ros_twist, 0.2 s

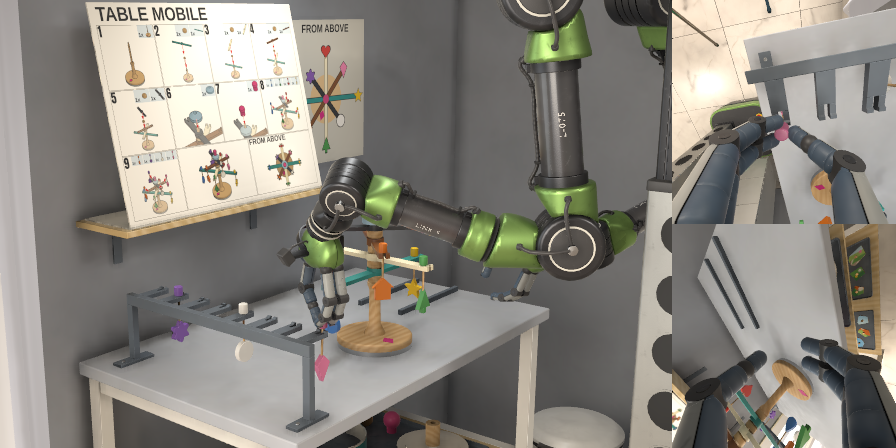R 326 -140 870, 70 3 -72, -70 26 -67, 37, tips 0 -28 145, 12 27 147, -12 26 147. L 381 349 919, -1 0 -100, 96 -27 0, 6, tips 0 12 145, 12 -9 146, -12 -11 146. Base. Camera -534 1478 1405, 60 -77 -22, -79 -62 0

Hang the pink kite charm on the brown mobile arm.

right_twist: {linear: {x: 0.000, y: 0.000, z: 0.000}, angular: {x: 0.00, y: 0.00, z: 0.00}}
right_gripper: {position: 0.037}
right_thumb: {thumb_x: 0.000, thumb_y: 0.000, thumb_z: 0.000}
right_index: {index_x: 0.000, index_y: 0.000, index_z: 0.000}
right_middle: {middle_x: 0.000, middle_y: 0.000, middle_z: 0.000}
left_twist: {linear: {x: 0.055, y: -0.104, z: 0.055}, angular: {x: 0.07, y: -0.08, z: -0.02}}
left_gripper: {position: 0.000}
left_thumb: {thumb_x: 0.000, thumb_y: 0.000, thumb_z: 0.000}
left_index: {index_x: 0.000, index_y: 0.000, index_z: 0.000}
left_middle: {middle_x: 0.000, middle_y: 0.000, middle_z: 0.000}
cmd_vel: {linear: {x: 0.000, y: 0.000}, angular: {z: 0.00}}
